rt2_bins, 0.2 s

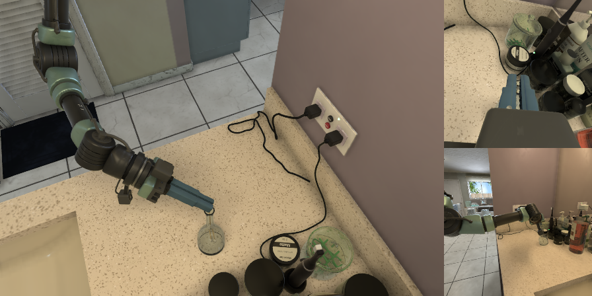R 498 -320 156, 87 10 -48, 27 -91 32, 4. Camera 635 -546 762, -22 50 -83, 92 38 -1

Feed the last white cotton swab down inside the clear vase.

0 132 118 128 144 136 128 255
